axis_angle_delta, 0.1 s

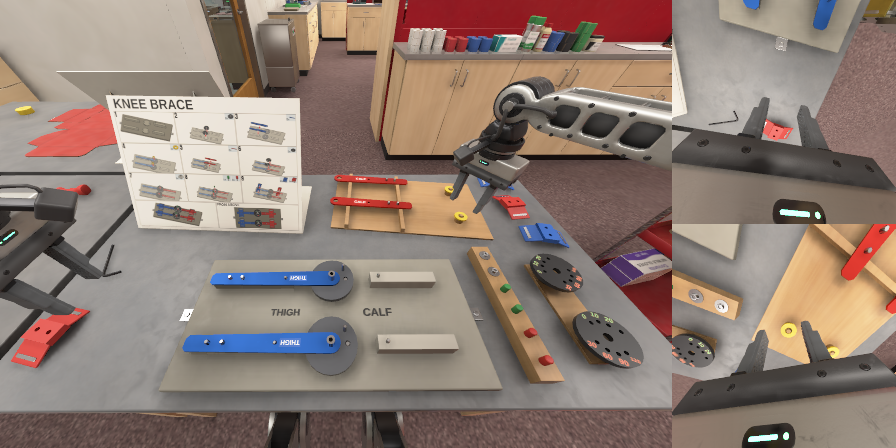R 506 -297 93, -1 0 -100, 80 60 0, 47. L 260 350 151, 0 0 -100, -100 -1 0, 40. Base. Head 0 47. Camera 120 0 429, 68 0 -73, 0 -100 0

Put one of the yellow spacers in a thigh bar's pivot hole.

right position: 1.5 -1.9 -0.8; rotation: -0.04 -0.07 -1.00 7.6
left position: 0.0 0.0 0.0
base: 0.0 0.0 0.0
